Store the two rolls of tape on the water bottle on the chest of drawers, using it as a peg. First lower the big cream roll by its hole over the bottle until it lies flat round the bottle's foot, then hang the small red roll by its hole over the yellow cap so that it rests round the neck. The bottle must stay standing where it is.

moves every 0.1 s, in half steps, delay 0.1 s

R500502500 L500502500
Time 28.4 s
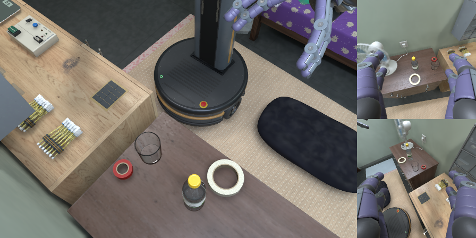C561 R417617436534558426407508464151t522413676i522587676m478587676r478413676e387663551 L537607350437552443439511578152t522588676i522412676m478412676r478588676e610661438

L499512498
L498526497500498500500
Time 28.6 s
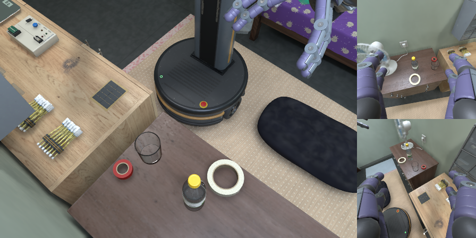C561 R417617436534558426407508464151t522413676i522587676m478587676r478413676e387662551 L537608349437552443439511578152t522588676i522412676m478412676r478588676e610661439

L496550490501494502500
L493572485500492504500
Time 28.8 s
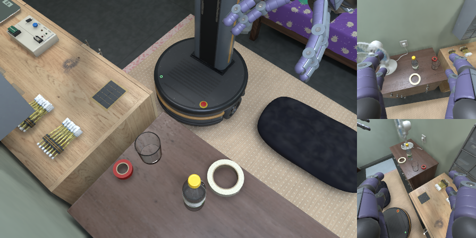C561 R417617436534558426407508464151t522413676i522587676m478587676r478413676e387662551 L537613348438552442437511577152t522588676i522412676m478412676r478588676e609665441

L493588481500490504500
L493598481501490502500
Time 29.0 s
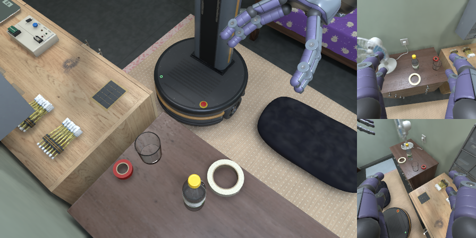C561 R417617436534558426407508464151t522413676i522587676m478587676r478413676e387662551 L536622346439551439434510575152t522588676i522412676m478412676r478588676e608671446

L493602481501490502500
L493602481500488504500
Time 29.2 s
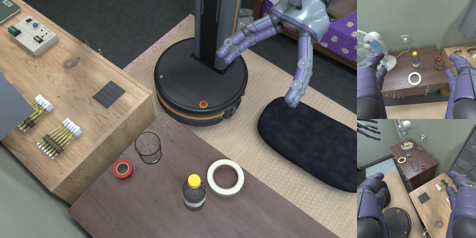C561 R417617436534558426407508464151t522413676i522587676m478587676r478413676e387662551 L535633344441551437431509572152t522588676i522412676m478412676r478588676e606677451

L493600481500488504500
L492600479499488503500e479542549
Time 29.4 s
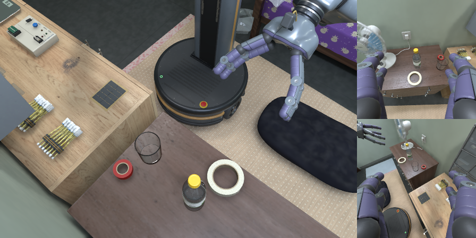C561 R417617436534558426407508464151t522413676i522587676m478587676r478413676e387662551 L534644342443550435428507569152t522588676i522412676m478412676r478588676e604682457

L492602479499490503500e476540545
L492600479500490504500e478534544
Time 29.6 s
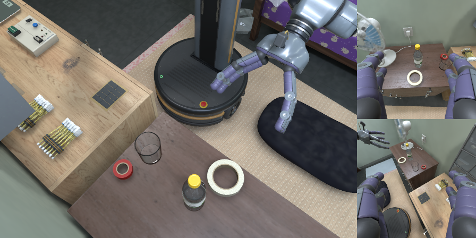C561 R418617436534558426407508464151t522413676i522587676m478587676r478413676e387663551 L533655339445549433425507566152t522588676i522412676m478412676r478588676e602686463

L493600481502488503500e479528542
L493602481502488503500e478526540
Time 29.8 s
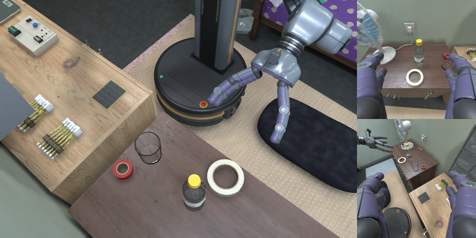C561 R417617436534558426407508464151t522413676i522587676m478587676r478413676e387662551 L532666337447549431422505563152t522588676i522412676m478412676r478588676e599690467

L493602481500488504500e476526536
L492600479499488503500e475524532
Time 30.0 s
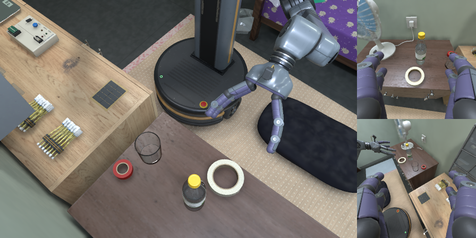C561 R418617436534558426407508464151t522413676i522587676m478587676r478413676e387662551 L532677335450549429420504559152t522588676i522412676m478412676r478588676e597693471

L492600479499488503500e475522528
L491600482500490504500e473520524
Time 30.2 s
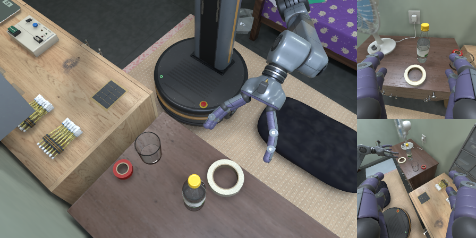C561 R417617436534558426407508464151t522413676i522587676m478587676r478413676e387663551 L531688332452548426417503556152t522588676i522412676m478412676r478588676e594695475

L491598482502490503500e471518521
L493592481501490502500e471516514
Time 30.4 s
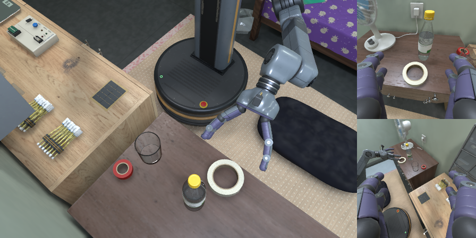C561 R418617436534558426407508464151t522413676i522587676m478587676r478413676e387662551 L530698330454548425415501553152t522588676i522412676m478412676r478588676e590697477

L495574484499492503500e476512510
L496552490499494503500
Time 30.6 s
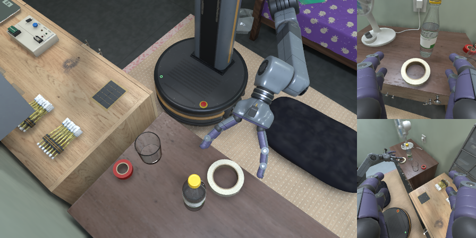C561 R417617436534558426407508464151t522413676i522587676m478587676r478413676e387663551 L529707328456547424413500550152t522588676i522412676m478412676r478588676e588699478

L498528497
L500514500500498500500
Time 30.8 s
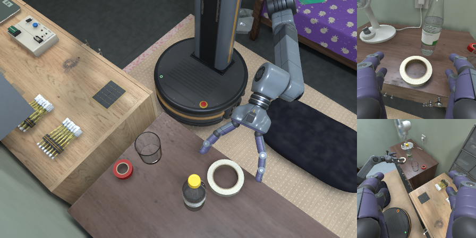C561 R417617436534558426407508464151t522413676i522587676m478587676r478413676e387662551 L529710327457547423413500549152t522588676i522412676m478412676r478588676e587699479

L500504500
hold
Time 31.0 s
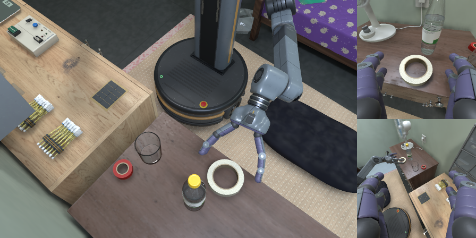C561 R418617436534558426407508464151t522413676i522587676m478587676r478413676e387662551 L529711327457547423412500548152t522588676i522412676m478412676r478588676e587699479

hold
L499504498t500499500i500501500m500501500r500499500
L496514490t500491500i500509500m500509500r500491500
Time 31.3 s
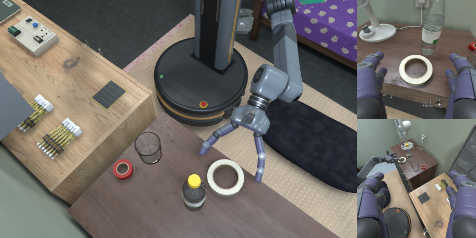C561 R417617436534558426407508464151t522413676i522587676m478587676r478413676e387662551 L529711327457547423412500548152t522588676i522412676m478412676r478588676e586699479

L491528482t500488500i500512500m500512500r500488500
L486538473t500489500i500511500m500511500r500489500
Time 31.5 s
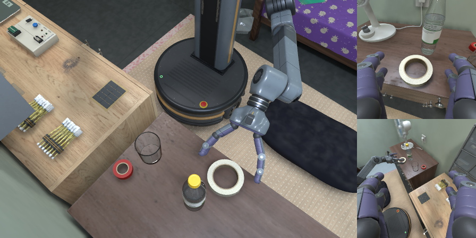C561 R418617436534558426407508464151t522413676i522587676m478587676r478413676e387662551 L528712326457547423412500548144t522582676i522418676m478418676r478582676e586699477

L484542470t500492500i500511500m500511500r500489500
L488534477t500495500i500511500m500511500r500489500
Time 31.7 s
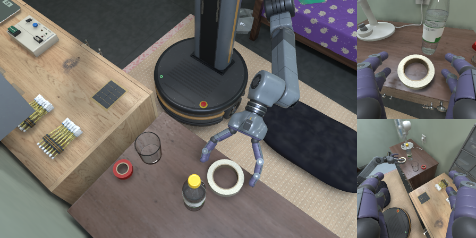C561 R417617436534558426407508464151t522413676i522587676m478587676r478413676e387662551 L526717323457547423412500548130t522574676i522425676m478425676r478575676e584699474

L493522485t500495500i500511500m500511500r500489500e485504488
L497510492t500494500i500504500m500504500r500496500
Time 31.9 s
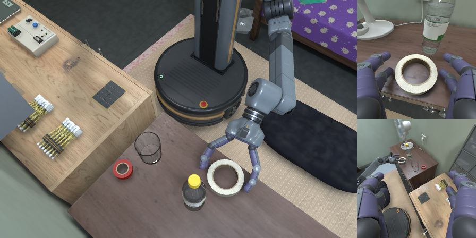C561 R417617436534558426407508464151t522413676i522587676m478587676r478413676e387662551 L525720320457547423412500548119t522571676i522433676m478433676r478567676e583700473

Lt500493500i500504500m500504500r500496500
Li500500499m500500499r500500499
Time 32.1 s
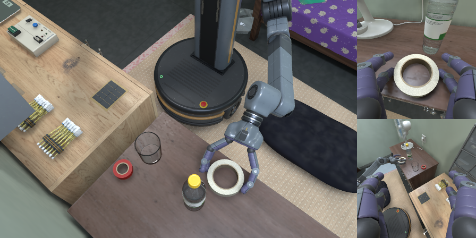C561 R417617436534558426407508464151t522413676i522587676m478587676r478413676e387662551 L525721320457547423412500548112t522567676i522436676m478436676r478564676e582700472

Lt500495501i500515500m500515500r500485500
Lt500483501i500533498m500533498r500466498
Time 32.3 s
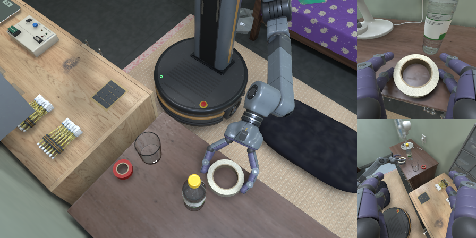C561 R417617436534558426407508464151t522413676i522587676m478587676r478413676e387662551 L525721320457547423412500548107t522564676i522437676m478437676r478563676e582700472

Lt500470498i500549492m500551492r500449492
L501494502t500478498i500534493m500546493r500453493
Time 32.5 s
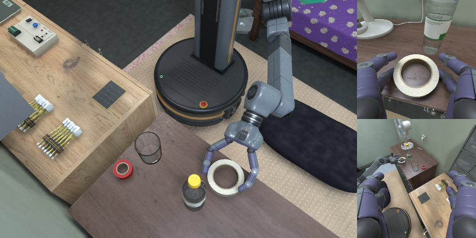C561 R418617436534558426407508464151t522413676i522587676m478587676r478413676e387663551 L525721320457547423412500548075t522553677i522459675m478439676r478561676e582700473

L501478502t500514499i500472502m500500501r500499500
L500454500m500499500r500499500
